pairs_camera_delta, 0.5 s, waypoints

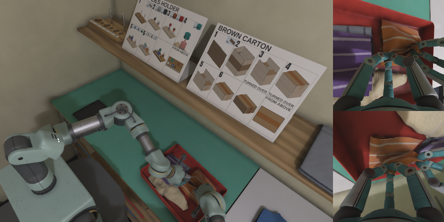R 170 381 1022, 0 16 99, -38 -91 15, 1, tips 0 -5 148, 8 5 146, -7 9 148. L 94 335 1054, 53 46 72, 84 -15 -52, 0, tips 0 6 148, 5 -3 148, -9 -5 149. Base. Camera 1043, 6 -70 -71

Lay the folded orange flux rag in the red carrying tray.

R: position x=-11 y=+17 z=+4 rotation rx=-0.3 ry=+1.3 rz=-4.0 grip=+38 thumb thumb_x=+0 thumb_y=+30 thumb_z=-21 index index_x=-32 index_y=-19 index_z=-28 middle middle_x=+33 middle_y=-24 middle_z=-31 | L: position x=-12 y=+22 z=+8 rotation rx=+0.6 ry=-0.5 rz=-0.1 grip=+44 thumb thumb_x=+0 thumb_y=-30 thumb_z=-21 index index_x=-34 index_y=+20 index_z=-32 middle middle_x=+38 middle_y=+22 middle_z=-34 | base forward=+0 left=+0 turn_left=+0.0
